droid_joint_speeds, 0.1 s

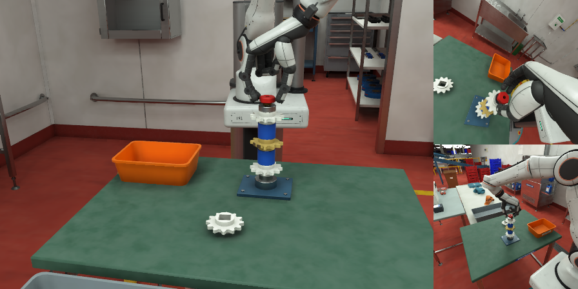R joints -19 18 92 -67 114 95, 560 42 263, 1 -1 -100, -33 -95 0, 44, tips 21 34 177, 33 99 178, 9 99 178, -14 57 93, -30 55 85. Torso joints 577. Base. Camera 1603 39 517, -93 -11 -35, -11 99 -2

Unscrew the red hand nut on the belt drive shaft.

[0.34, 0.54, -0.80, -0.02, 1.33, 0.53, 0.68, 0.000, 0.000, 0.000, 0.000, 0.000, 0.000, 0.000, 0.000, 0.000, 0.000, 0.000, 0.000, 0.000, 0.000, 0.000, 0.000, 0.000, 0.000, 0.00]
